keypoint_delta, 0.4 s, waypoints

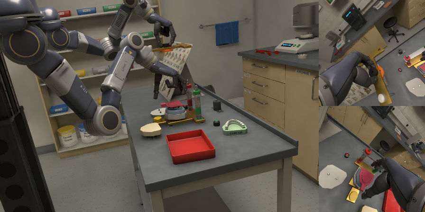R 2 272 972, 0 100 0, 98 0 19, 94, tips 15 -7 124, 24 101 125, 6 101 125, -10 40 66, -21 39 59. L 16 100 1177, 0 100 0, -98 0 -19, 24, tips 14 -26 124, 24 -64 125, 6 -64 125, -10 -43 56, -22 -42 51. Base. Camera 393, -4 31 95, 99 13 0

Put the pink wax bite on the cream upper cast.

R500539499502500500502499502t500500500i500500500m500500500r500500500l500500500 L500499500514500503486500497t502481495i499509498m500509496r500500500l501501501 B500500500
